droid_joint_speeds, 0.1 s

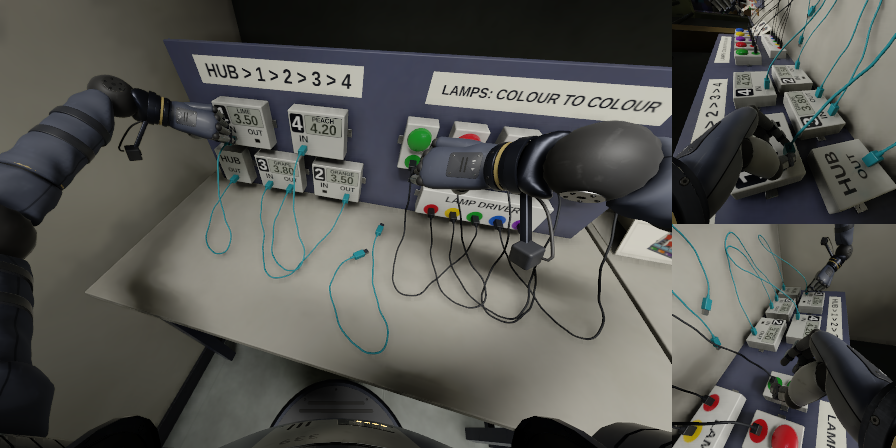R joints 103 70 -82 139 67 -57 -11, 467 -179 1061, 72 -19 -67, 26 97 0, 17, tips 15 24 124, 15 70 126, 6 43 74, -10 40 66, -22 39 60. L joints 85 48 -70 58 126 -68 -118, 703 295 1022, 70 -21 -68, 27 96 -3, 3, tips 17 -34 123, 16 -59 125, 7 -45 63, -10 -43 56, -22 -41 51. Torso joints 610. Base. Head 0 48. Camera 124 0 1320, 67 0 -74, 0 -100 0

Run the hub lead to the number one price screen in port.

[0.00, 0.00, 0.00, 0.00, 0.00, 0.00, 0.00, 0.82, 0.000, 0.000, 0.000, 0.000, 0.000, 0.000, 0.000, 0.000, 0.000, 0.000, 0.000, 0.000, 0.000, 0.000, 0.000, 0.03, -0.15, 0.02, -0.30, 0.00, -0.10, -0.12, 1.00, 0.000, 0.000, 0.000, 0.000, 0.000, 0.000, 0.000, 0.000, 0.000, 0.000, 0.000, 0.000, 0.000, 0.000, 0.000, 0.000, 0.000, 0.000, 0.00, 0.00, 0.00]
